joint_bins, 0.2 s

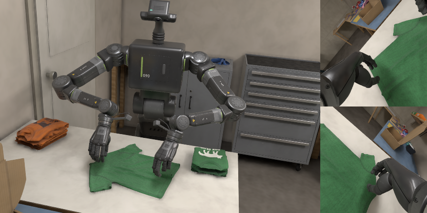R joints 58 42 -78 110 27 -76 74, 479 -151 833, 0 0 -100, 100 -5 0, 36, tips 15 21 124, 21 69 125, 4 73 125, -13 73 122, -27 72 109. L joints 57 38 -74 97 40 -57 41, 520 114 826, 0 0 -100, -92 39 0, 29, tips 15 -24 124, 24 -68 125, 6 -68 125, -10 -41 66, -22 -39 60. Torso joints 310. Base. Camera 1689 217 1590, -92 -10 -37, -13 99 7

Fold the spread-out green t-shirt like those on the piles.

132 123 131 116 133 131 121 83 128 127 128 128 127 128 128 128 128 128 128 128 128 128 128 131 125 129 121 131 127 126 56 128 125 128 128 129 128 128 130 128 128 128 128 128 128 128 128 128 128 128
